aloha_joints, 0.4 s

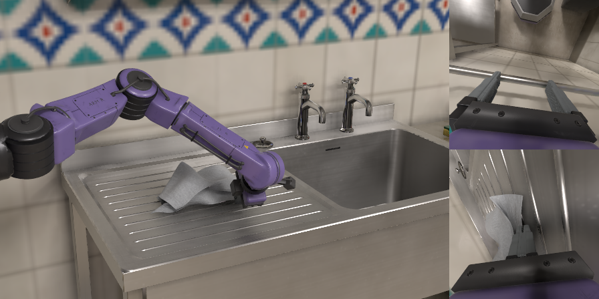R joints 108 54 -69 79 -101 104 -73, 226 -771 19, 74 -10 -67, -66 10 -75, 2. L joints 137 -7 42 56 10 -105 71, 553 -6 283, 0 0 -100, 0 100 0, 94. Torso joints 771. Camera -1068 -110 683, 85 -40 -34, -43 -90 0
[2.390, -0.121, 0.727, 0.972, 0.175, -1.825, 1.235, 1.00, 1.885, 0.939, -1.200, 1.379, -1.759, 1.816, -1.278, 0.02, 0.771]

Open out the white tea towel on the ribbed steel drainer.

[2.393, -0.122, 0.728, 0.976, 0.175, -1.824, 1.237, 1.00, 1.901, 0.957, -1.217, 1.381, -1.824, 1.873, -1.348, 0.26, 0.771]
